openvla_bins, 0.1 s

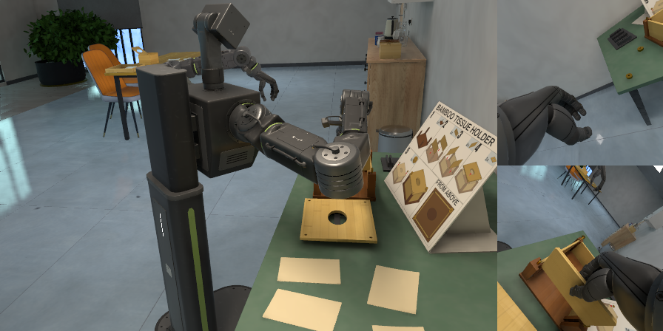R 282 -33 1245, 12 93 36, 0 -36 93, 1, tips 14 31 105, 18 47 106, 4 44 104, -11 40 102, -23 41 92. L 83 -276 1730, 6 93 36, -99 11 -12, 20, tips 12 -23 104, 18 -55 106, 3 -56 106, -11 -56 102, -23 -58 92. Base. Camera 592, -6 -93 -37

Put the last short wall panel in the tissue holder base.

128 130 129 128 128 129 0 128 128 128 128 128 128 128 128 128 128 128 128 128 128 128 128 128 128 128 128 128 64 128 128 128 128 128 128 128 128 128 128 128 128 128 128 128 128 128 128
